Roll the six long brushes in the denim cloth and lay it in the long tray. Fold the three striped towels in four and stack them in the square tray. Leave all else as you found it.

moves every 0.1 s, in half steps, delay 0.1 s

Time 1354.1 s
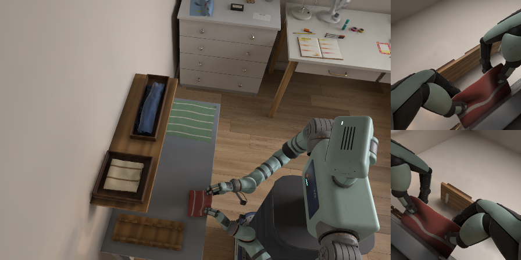C556 R527814375411540476459409498004t513528605i518545606m503545605e632807431 L524814355421540547539591488001t513472605i518458605m503459606e605805269

Rt500506500i500494499m500495500 Lt500492499
Rt500507499i500494498m500494499 Lt501490497i499506498m501504498
Rt500507498i500495498m500497498 Lt501483494i499510495m501507496
Rt501515495i499491496m501494496 Lt502478492i498514494m501509495
Rt502522492i498488495m501492496
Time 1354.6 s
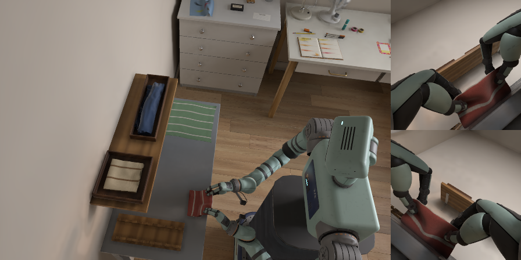C556 R527814375411540476459409498002t513527606i518541605m503542606e632807431 L524814355421540547539591488000t513471605i519460605m503460606e605805269

R503498499t502523492i498488495 Lt501479492
R503500499 L503498499
R503500499 L503500499
R504500500 L504500500
R504500500 L504500500
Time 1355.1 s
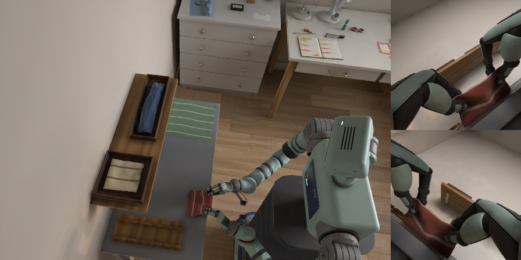C556 R527814375411540476459409498001t512527606i517540605m503542607e632807431 L524814355421540547539591488000t513471606i518460605m502461606e605805269

R503500499 L503500499
R503500499 L503500499
R504500500 L503500499
L504500500
R503500499 L504500500
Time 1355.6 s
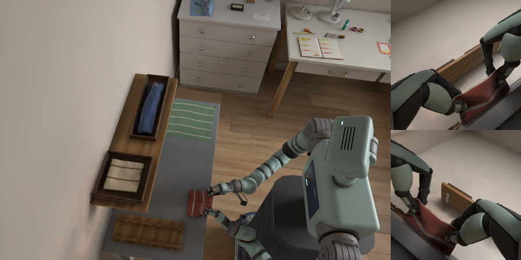C556 R528815375411540476459409498001t512527606i517540605m503542607e632807431 L525815355421540547539591488000t513471606i518460605m502461606e605805269

R503500499 L504500500
L503500499
R504500500 L503500499
L503500499
R503500499 L505500498
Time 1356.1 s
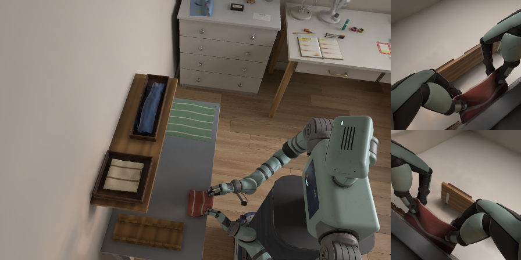C556 R528816375411540476459409498001t512527606i517540605m503542607e632807432 L525816355421540547539591488000t513471606i518460605m502461606e606805269

R503500499 L505500498
R505500498
L503500499
R503500499
R503500499 L504500500
